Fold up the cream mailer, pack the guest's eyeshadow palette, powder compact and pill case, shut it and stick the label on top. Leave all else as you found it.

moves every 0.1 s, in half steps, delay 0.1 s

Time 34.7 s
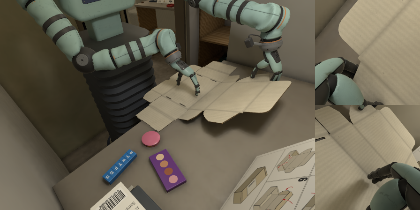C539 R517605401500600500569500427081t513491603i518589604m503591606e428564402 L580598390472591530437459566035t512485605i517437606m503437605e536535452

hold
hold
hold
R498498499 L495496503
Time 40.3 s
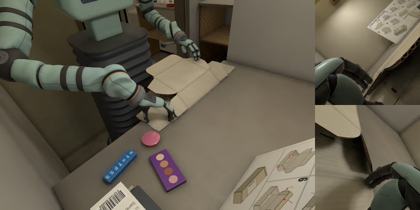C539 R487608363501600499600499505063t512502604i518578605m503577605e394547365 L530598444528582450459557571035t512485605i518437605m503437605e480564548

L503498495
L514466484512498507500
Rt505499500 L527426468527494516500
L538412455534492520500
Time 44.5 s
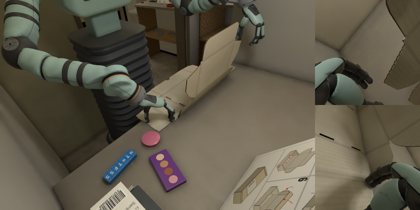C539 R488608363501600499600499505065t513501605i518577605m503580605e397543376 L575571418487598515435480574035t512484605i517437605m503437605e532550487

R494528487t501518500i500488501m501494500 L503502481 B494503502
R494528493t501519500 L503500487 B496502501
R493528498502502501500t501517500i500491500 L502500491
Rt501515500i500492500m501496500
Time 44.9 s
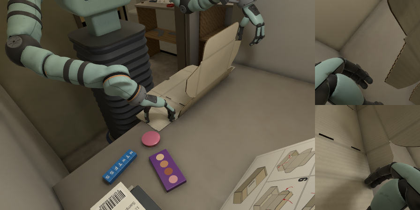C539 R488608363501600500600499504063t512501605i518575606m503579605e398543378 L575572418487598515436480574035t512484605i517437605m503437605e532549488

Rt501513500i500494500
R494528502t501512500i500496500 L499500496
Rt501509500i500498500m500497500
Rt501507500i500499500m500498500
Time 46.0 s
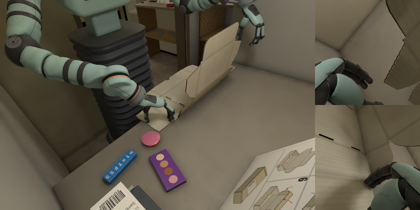C539 R488608363501600500600499505062t513501605i518575606m503576605e398543378 L575572417487598515435480574035t512484605i517437605m503437605e532549488

R489526505499500502500
Ri500501500m500501501
R493526504
Rt501501501
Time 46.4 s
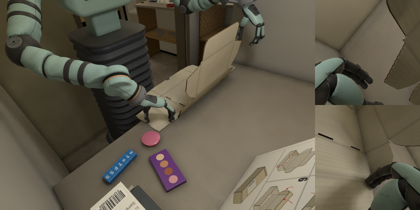C539 R488608363501600500600499504063t512501604i517577605m503577605e398543378 L575572418487598515435480574035t512484605i517437605m503437605e532549488

R493524504 L494500502498500499500t500503500i500497500m500498500
R493506504 L467502525484506488500t500506500i500494500m500495500
R493484506501498502500t501501500 L439506552469512475500t500505500
R507460517501494502500 L424508564463514471500
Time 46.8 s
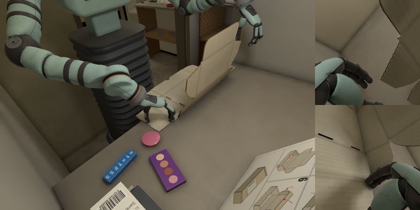C539 R488608363500600500600500505063t512502605i517577605m503578605e397542378 L571573421494600507437491577041t512488605i517434605m503434605e527559500

R527444530500490500500t500499500i500501500m500501500 L418510564462514473500
R548460547500484500500t500499500m500501500 L414520556463512477500
R566484561500476500500 L413530546465512478500
R573494565500474500500 L414540535466512480500
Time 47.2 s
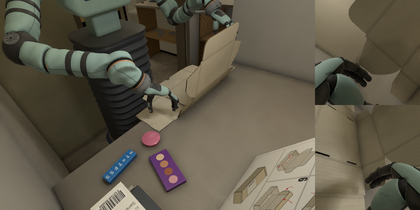C539 R496600371500600500599500515064t512501605i518578606m503578606e405540378 L553576433514597478446526580045t512490605i517431605m503432605e510572527

R575496565500474500500 L413546530466510482500
R573496565500474500500 L408546529464510483500
R571496564499476498500 L408546529464510481500
R561504558499478498500 L408546529464510481500
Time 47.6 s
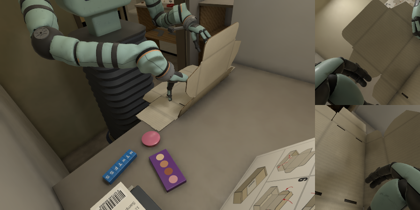C539 R513600385499600500594501535064t512501605i518578605m503578606e423540385 L535586438525585453458553573045t512490605i517431605m503432605e486574546

R550516547500482500500 L410548526466510480500
R528532526500490500500 L416552520468510482500
R506544507 L426554511471510485500
R498542501 L446558498483506490500
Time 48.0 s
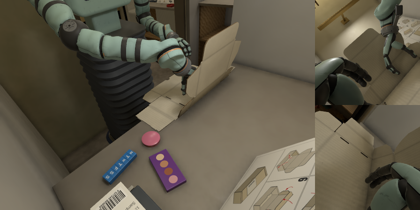C539 R522605394499600501589500545064t512501605i518578605m503578606e434542394 L517596443532566432472575560045t512490605i517431605m503432605e466571552

R498532499 L467560484
R496522499 L485554475
L500544471501500502500
L518524466
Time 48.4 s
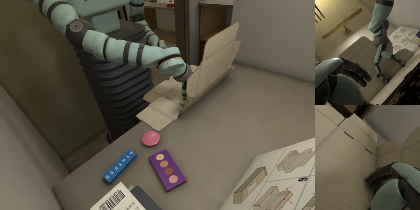C539 R522608394500600500590500544064t512501604i517578605m503576604e436542396 L510608439533561428475579556045t512490605i517431605m503432605e463573543

Ri501500500m501502501 L528508466
Rt501501500m501503501 L521500478
hold
Rm500504502 L503498497
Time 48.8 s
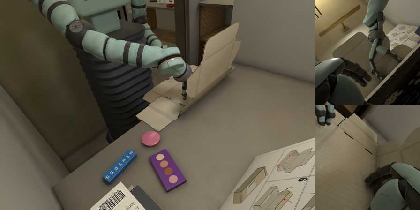C539 R522608394500600500590499544064t513500604i518577605m504576604e436542396 L514610434533561428475579556045t512490605i517431605m503432605e466575540

hold
Rm500504502 L501498498
Rt501502501m500505502 L500488500
L499478502
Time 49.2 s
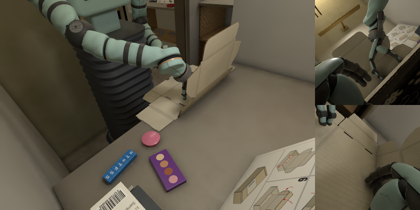C539 R522608394501600500590499544064t513500604i518578605m504576605e436542396 L514609434533562428474579556045t512490605i517431605m503432605e466575540

L498468501504500501500
Rm500506502 L501462498507500504500
L506462492509500504500
Rt501502500 L511462487509500504500
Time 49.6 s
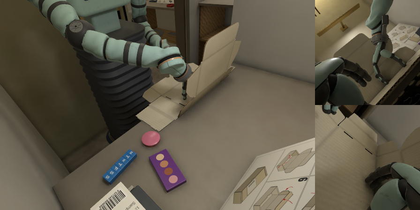C539 R522608394501600500590499544064t512501605i518578605m504576605e436542396 L514602434532566431473575560049t513493605i517431605m503432605e467574543

Rm500507502 L514464484507500504500t500496500
L516468481509500504500t500495499
Rt501503500 L519470478509500504500t500493499
Rm500508502 L522474475510500506500
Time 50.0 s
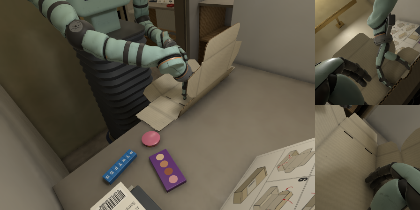C539 R522608394501600500590499544064t512501604i518578605m504576605e436542396 L516596431530571436471571564052t513496604i517431605m503432605e472575542

R495522497501500502500 L526478474510500506500t499490500
L528484472509500504500t499489500
R496522499t501502501 L529490469512500505500t499488500
Rm500508502 L529494467514500507500t500487500
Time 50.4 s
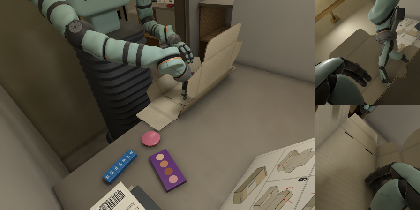C539 R522608393501600500590499544063t513502604i518578605m503577605e435542396 L521592426527577442468564570050t513494604i517431605m503432605e480577536

L530498467516500506500t500487500
Rm500508501 L530504467519500507500t500488500e557500464
L530510467519500509500t500489499e565496466
L531516469519500509500
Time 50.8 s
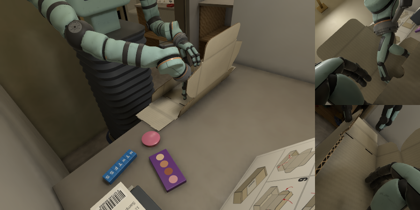C539 R522608393501600500590499544063t513502605i518578605m503578605e435542396 L527593420522585452465553577044t513488605i517431605m503432605e492577529

Rt501500500 L529522469519500509500t499492499
L526528472521500509500
L522532475521500509500t499496500
L521536478519500507500t498496500
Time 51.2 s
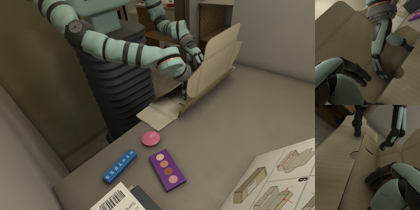C539 R522608394501600500590499544063t512503605i518578605m503578605e435542396 L531597415516592465462538584043t513487604i517431605m503432605e499576520

Rt502499500 L520534482512500505500t498496500
Rt503498500 Lt498496500
Rt503497500m502506501 Lt498496500
Rt504496500m503505501
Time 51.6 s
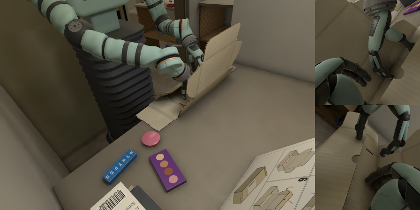C539 R521608394501600500590499544062t511504605i518578605m502579605e436542396 L532598414513595471460532586045t513489604i517431605m503432605e501575516

Lt498496501
Rt504495500
Rt504495500m503504501
hold
Rt504494500
Rm503504501
Rt505494500
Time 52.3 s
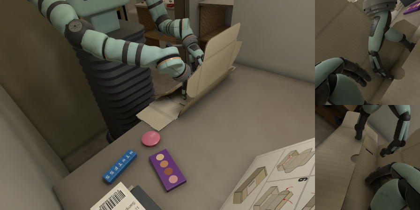C539 R522608394501600500590499544063t512503605i518578605m504579605e436542396 L532598414513595472460531586045t514490604i517431605m503432605e501575516

Rt505494499m502503501 Lt497496500
hold
Rt505494499
Lt496496501
Rt503497500m502502501
hold
Rt502498500m502501501
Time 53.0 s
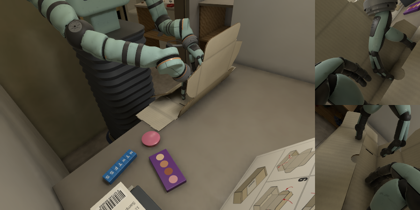C539 R522608394501600500590499544067t514499604i518578605m504579605e436542396 L532598414513595472460531586045t513490605i517431605m503432605e501575516

hold
Lt496496500
Rt501499499m501500501
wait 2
Rt501500500m502499502 L510526497495500497500
Rt501501501 L501508510483500492500
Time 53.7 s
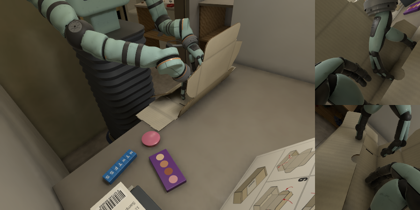C539 R522608394502600500590499544067t514499604i518578605m503579605e436542396 L531598414513595471460532586045t513489605i517431605m503432605e501575516

Rm502498502 L488488524469502485500
Rt500502501 L473476538462502483500t496499499
Rt498504501m500500502 L459474548462500483500t498500499
Rt497505501 L452486552465500485500t499502499
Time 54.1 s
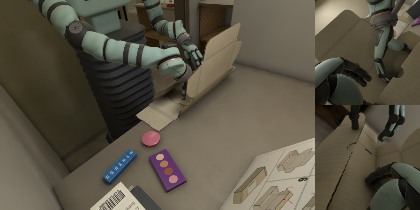C539 R522608394501600500590498544068t515497604i518578605m505577605e435543396 L526593421523583450465555576042t510486604i517431605m503432605e490577531

Rt497506501m499501502 L455496549472500487500t500502500
Rt497507501 L482474534t502503500
L517448516500496500500t503502500
Rt497507500m500500502 L556460514512488507500t503502500
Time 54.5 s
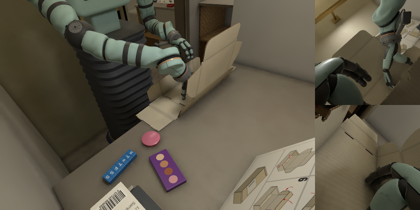C539 R522608394501600500590499544067t514498604i518578605m504578605e435542396 L522586429528576441467565569044t511489604i517431605m503432605e482576540

Rt497508500 L584484519522482513500
L595496522525480516500
Rt497509500 L594502520525480516500
L591514507516484514500
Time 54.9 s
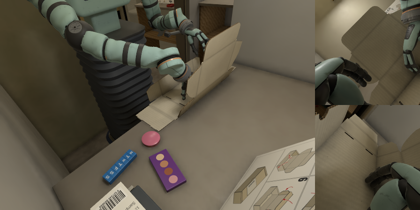C539 R522608394501600500590498544067t514498604i518578605m504578605e435543396 L541584434526588459451548573045t513490604i517431605m503432605e494575535

Rt496510501 L585526492503486512500
L581542478492490510500
Rt496510501 L576552465486492510500
L575556461484494510500
